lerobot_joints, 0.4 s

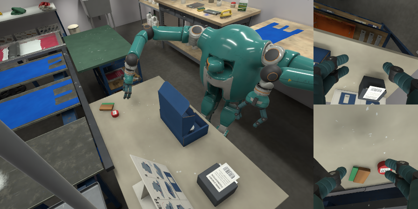R joints 82 79 -72 94 75 -72 -24, 569 -398 105, 34 -16 -93, 46 89 1, 67, tips 0 -43 145, 12 41 147, -12 42 147. L joints 52 91 -24 139 90 -89 -28, 357 290 164, 27 -1 -96, 2 100 0, 60, tips 0 39 145, 12 -38 147, -12 -38 146. Torso joints 471. Base. Camera 994 403 817, -47 -55 -69, -70 71 -9
{"right_j1.pos": 82.5, "right_j2.pos": 78.6, "right_j3.pos": -72.2, "right_j4.pos": 94.1, "right_j5.pos": 75.4, "right_j6.pos": -71.8, "right_j7.pos": -24.2, "right_grip.pos": 53, "right_thumb_x.pos": 0.0, "right_thumb_y.pos": -43.0, "right_thumb_z.pos": 145.2, "right_index_x.pos": 11.5, "right_index_y.pos": 41.4, "right_index_z.pos": 146.7, "right_middle_x.pos": -11.5, "right_middle_y.pos": 41.7, "right_middle_z.pos": 146.6, "left_j1.pos": 51.7, "left_j2.pos": 90.6, "left_j3.pos": -23.6, "left_j4.pos": 138.8, "left_j5.pos": 89.6, "left_j6.pos": -89.1, "left_j7.pos": -27.9, "left_grip.pos": 47, "left_thumb_x.pos": 0.0, "left_thumb_y.pos": 39.1, "left_thumb_z.pos": 145.2, "left_index_x.pos": 11.5, "left_index_y.pos": -37.8, "left_index_z.pos": 146.5, "left_middle_x.pos": -11.5, "left_middle_y.pos": -37.8, "left_middle_z.pos": 146.3, "t1.pos": 470.7, "forward.pos": 0.0, "left.pos": 0.0, "turn_left.pos": 0.0}

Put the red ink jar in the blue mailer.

{"right_j1.pos": 82.5, "right_j2.pos": 79.0, "right_j3.pos": -72.2, "right_j4.pos": 95.2, "right_j5.pos": 75.2, "right_j6.pos": -72.1, "right_j7.pos": -23.4, "right_grip.pos": 54, "right_thumb_x.pos": 0.0, "right_thumb_y.pos": -42.8, "right_thumb_z.pos": 146.0, "right_index_x.pos": 11.5, "right_index_y.pos": 41.7, "right_index_z.pos": 146.7, "right_middle_x.pos": -11.5, "right_middle_y.pos": 42.0, "right_middle_z.pos": 146.6, "left_j1.pos": 50.6, "left_j2.pos": 91.8, "left_j3.pos": -22.9, "left_j4.pos": 139.3, "left_j5.pos": 90.0, "left_j6.pos": -88.1, "left_j7.pos": -28.1, "left_grip.pos": 48, "left_thumb_x.pos": 0.0, "left_thumb_y.pos": 39.4, "left_thumb_z.pos": 145.3, "left_index_x.pos": 11.5, "left_index_y.pos": -38.1, "left_index_z.pos": 146.6, "left_middle_x.pos": -11.5, "left_middle_y.pos": -38.0, "left_middle_z.pos": 146.3, "t1.pos": 470.7, "forward.pos": 47.5, "left.pos": -25.6, "turn_left.pos": 6.0}
